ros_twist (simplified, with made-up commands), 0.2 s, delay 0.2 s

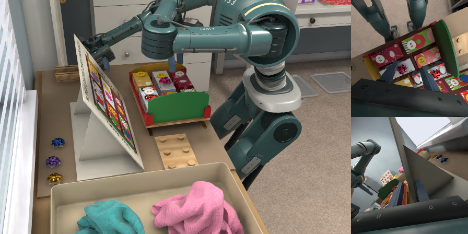R 526 -50 133, -15 99 -1, 85 13 -50, 31. L 270 4 182, -11 6 -99, 47 88 0, 60. Base. Camera 433 1240 817, -11 -82 -56, -99 11 4

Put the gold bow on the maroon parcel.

right_twist: {linear: {x: 0.000, y: 0.000, z: 0.000}, angular: {x: 0.00, y: 0.00, z: 0.00}}
right_gripper: {position: 0.000}
left_twist: {linear: {x: 0.078, y: 0.280, z: 0.000}, angular: {x: 0.14, y: 0.11, z: -1.80}}
left_gripper: {position: 0.060}
cmd_vel: {linear: {x: 0.000, y: 0.000}, angular: {z: 0.00}}
